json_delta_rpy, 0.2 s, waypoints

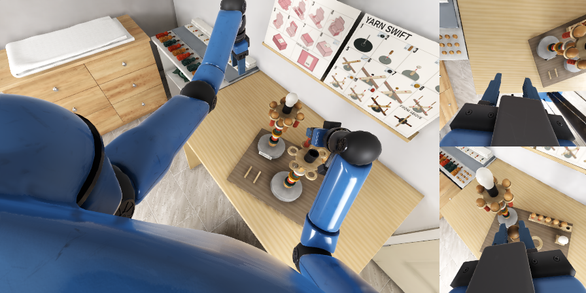R 565 -99 367, 66 24 -71, 34 -94 0, 27. L 749 253 392, 13 -11 -98, -66 -75 0, 48. Base. Camera 93 29 874, 48 23 -85, 43 -90 0

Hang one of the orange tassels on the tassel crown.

{"right": {"position": {"x": -0.6, "y": -0.4, "z": -12.9}, "grip": 0.00}, "base": {"forward": -0.1, "left": 0.0, "turn_left": 0.0}}
